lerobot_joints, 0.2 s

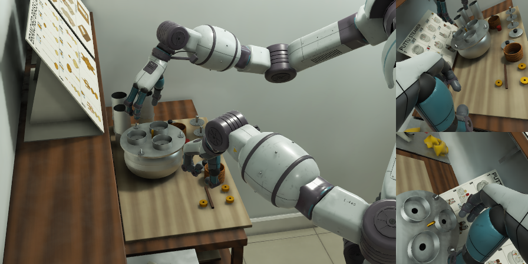R joints 62 22 -34 86 50 -78 -30, 821 -78 224, 19 -11 -98, 50 86 0, 79, tips 21 7 153, 34 107 155, 9 108 154. L joints 42 63 -32 118 70 -64 -2, 594 280 206, 0 0 -100, -74 67 0, 18, tips 24 -32 133, 25 -85 135, 9 -55 93. Torso joints 540. Base. Camera 452 1608 1174, 10 -85 -52, -99 -12 1
{"right_j1.pos": 61.7, "right_j2.pos": 21.6, "right_j3.pos": -34.0, "right_j4.pos": 86.5, "right_j5.pos": 50.1, "right_j6.pos": -77.8, "right_j7.pos": -29.6, "right_grip.pos": 67, "right_thumb_x.pos": 21.4, "right_thumb_y.pos": 7.4, "right_thumb_z.pos": 153.5, "right_index_x.pos": 33.6, "right_index_y.pos": 106.8, "right_index_z.pos": 154.7, "right_middle_x.pos": 8.7, "right_middle_y.pos": 107.5, "right_middle_z.pos": 154.3, "left_j1.pos": 41.5, "left_j2.pos": 62.7, "left_j3.pos": -31.5, "left_j4.pos": 118.3, "left_j5.pos": 69.7, "left_j6.pos": -63.7, "left_j7.pos": -2.0, "left_grip.pos": 15, "left_thumb_x.pos": 24.3, "left_thumb_y.pos": -31.6, "left_thumb_z.pos": 133.4, "left_index_x.pos": 25.4, "left_index_y.pos": -84.9, "left_index_z.pos": 135.0, "left_middle_x.pos": 8.7, "left_middle_y.pos": -54.6, "left_middle_z.pos": 93.1, "t1.pos": 539.6, "forward.pos": 0.0, "left.pos": 0.0, "turn_left.pos": 0.0}

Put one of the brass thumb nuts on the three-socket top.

{"right_j1.pos": 58.6, "right_j2.pos": 21.7, "right_j3.pos": -34.7, "right_j4.pos": 91.7, "right_j5.pos": 49.8, "right_j6.pos": -79.2, "right_j7.pos": -26.3, "right_grip.pos": 51, "right_thumb_x.pos": 21.4, "right_thumb_y.pos": 17.9, "right_thumb_z.pos": 153.5, "right_index_x.pos": 33.6, "right_index_y.pos": 96.4, "right_index_z.pos": 154.7, "right_middle_x.pos": 8.7, "right_middle_y.pos": 97.0, "right_middle_z.pos": 154.3, "left_j1.pos": 41.6, "left_j2.pos": 62.7, "left_j3.pos": -31.5, "left_j4.pos": 118.4, "left_j5.pos": 69.6, "left_j6.pos": -63.7, "left_j7.pos": -2.0, "left_grip.pos": 15, "left_thumb_x.pos": 24.5, "left_thumb_y.pos": -32.2, "left_thumb_z.pos": 134.1, "left_index_x.pos": 25.0, "left_index_y.pos": -85.6, "left_index_z.pos": 135.1, "left_middle_x.pos": 8.7, "left_middle_y.pos": -54.6, "left_middle_z.pos": 93.2, "t1.pos": 539.5, "forward.pos": 0.0, "left.pos": 0.1, "turn_left.pos": 0.0}
